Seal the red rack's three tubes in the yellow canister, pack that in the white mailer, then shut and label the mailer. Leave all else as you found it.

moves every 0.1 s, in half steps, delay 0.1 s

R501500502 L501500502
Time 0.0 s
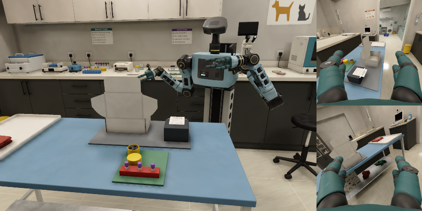C520 R470587652442507419427538556112t519434631i519566631m481566631r481434631e565624682 L573545528402507483484508598112t519566631i519434631m481434631r481566631e671603544

R501496502 L501494502
R501484502e500484500 L501484502e500484500
R501468502e500468500 L501468502e500468500
R501450502e498454501 L501450502e499452498
R501436502e495448506 L501436502e497440492
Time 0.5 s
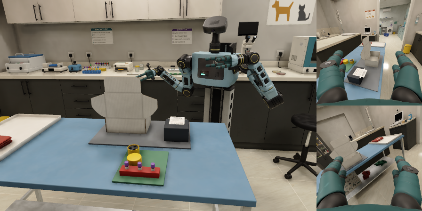C520 R470585652442507419427538556112t519434631i519566631m481566631r481434631e565622682 L573543528402507483484508598112t519566631i519434631m481434631r481566631e671601544

R501436502e495446504 L501436502e498440494
R501438502e497444502 L501438502e499440496
R501444502e500444500 L501444502e500444500
R501444502e500444500 L501442502e500444500
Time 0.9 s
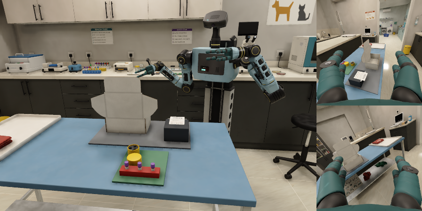C520 R470575652442507419427538556112t519434631i519566631m481566631r481434631e564613682 L573533528402507483484508598112t519566631i519434631m481434631r481566631e670591543

R501446502e502444499 L501446502e501446502
R501444502e500444500 L501444502e500446500
R501446502e502446499 L501446502e501446502
R501446502e502446499 L501446502e501448502
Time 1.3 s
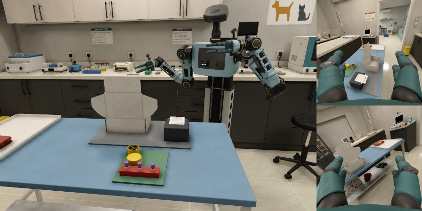C520 R470567652442507419427538556112t519434631i519566631m481566631r481434631e564604682 L573525528402507483484508598112t519566631i519434631m481434631r481566631e670582543

R501454502e505446494 L501454502e503454508
R501468502e507456492 L502468503e503466510
hold
hold
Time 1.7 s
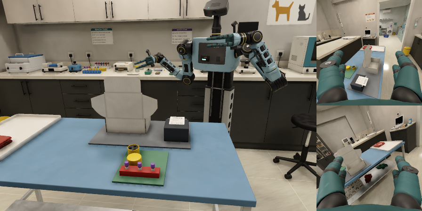C520 R470558652442507419427538556112t519434631i519566631m481566631r481434631e565596682 L573516528402507483484508598112t519566631i519434631m481434631r481566631e670574544

hold
hold
hold
B504498501
B510494503
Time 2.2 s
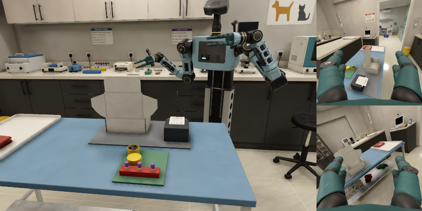C520 R470557652442507419427538556112t519434631i519566631m481566631r481434631e565594681 L573515528402507483484508598112t519566631i519434631m481434631r481566631e671574544

B517490505
B524485507
B531481508
L492500499 B536478510
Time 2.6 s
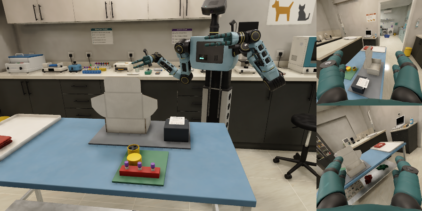C520 R464557647443507418426538555112t519434631i519566631m481566631r481434631e557594678 L568515525402507482483508598112t519566631i519434631m481434631r481566631e665574542

B541476512
B547473513
R499500498 B551470514
B554468515
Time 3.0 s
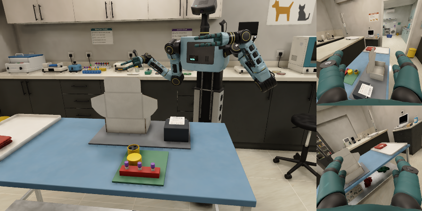C520 R444557634446507416424538553112t519434631i519566631m481566631r481434631e537594667 L552515515403507479479508597112t519566631i519434631m481434631r481566631e649573535

B557466516
B559465517
L500500500 B560465517
B560465517
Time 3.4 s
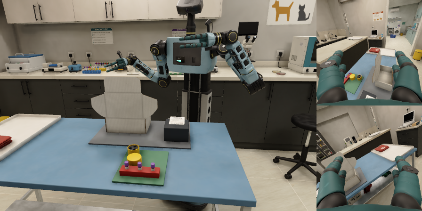C520 R417557614450507414422538549112t519434631i519566631m481566631r481434631e509594652 L531515501404507474474508596112t519566631i519434631m481434631r481566631e627573526

B559465517
B558466516
B555467515
B552469515
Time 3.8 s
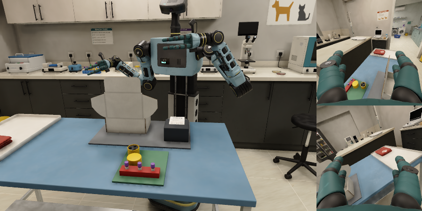C520 R391557591454507411419538545112t519434631i519566631m481566631r481434631e481594634 L511515484405507469470508595112t519566631i519434631m481434631r481566631e606574514

B548472514
B544474512
B538477510
B532481509
